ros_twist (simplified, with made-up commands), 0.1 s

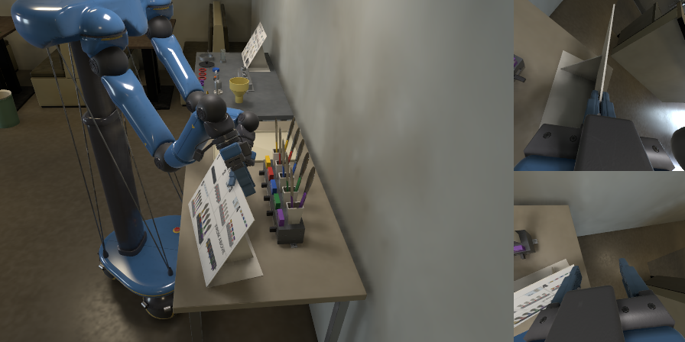R 595 -553 406, 50 -34 -80, 13 -88 46, 71. L 515 -341 249, -8 -75 -66, -78 -36 51, 7. Base. Camera 699 -1289 992, -9 81 -58, 99 14 4

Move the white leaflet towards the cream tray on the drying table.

right_twist: {linear: {x: 0.000, y: 0.000, z: 0.000}, angular: {x: 0.00, y: 0.00, z: 0.00}}
right_gripper: {position: 0.071}
left_twist: {linear: {x: 0.000, y: 0.000, z: 0.000}, angular: {x: 0.00, y: 0.00, z: 0.00}}
left_gripper: {position: 0.040}
cmd_vel: {linear: {x: 0.000, y: 0.000}, angular: {z: 0.00}}
